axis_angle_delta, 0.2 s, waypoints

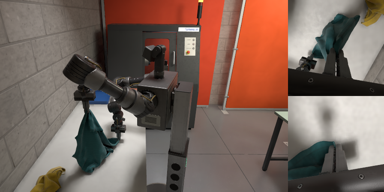R 368 -44 14, 1 0 -100, -98 -18 -1, 2. L 410 272 412, 0 0 -100, 95 32 0, 4. Base. Camera -222 1132 934, 28 -88 -39, -95 -31 1

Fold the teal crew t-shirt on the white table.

right position: 0.2 -0.1 -0.3; rotation: 0.09 0.91 -0.41 0.1; gripper: 0.0
left position: 0.1 0.0 0.0; gripper: 0.6
base: 0.0 0.0 0.0
